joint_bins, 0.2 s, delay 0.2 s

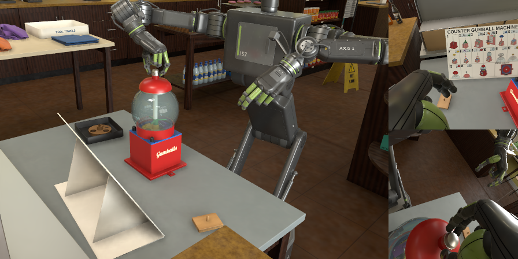R joints 99 53 -89 91 131 -86 -71, 436 -201 373, 0 1 -100, -36 93 1, 27, tips 15 25 124, 24 68 126, 7 68 125, -10 40 66, -22 39 59. L joints 112 74 -110 142 64 -49 90, 380 146 341, -1 -51 -86, -100 0 1, 70, tips 15 -5 125, 24 -89 125, 6 -89 125, -10 -41 66, -21 -39 60. Torso joints 430. Base. Camera 1319 617 722, -73 -53 -43, -60 80 5

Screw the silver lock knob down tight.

128 129 128 128 128 129 129 57 128 132 128 128 123 128 128 125 129 128 128 128 128 128 128 128 128 128 128 128 128 128 184 128 128 128 128 128 128 128 128 128 128 128 128 128 128 128 128 128 128 128
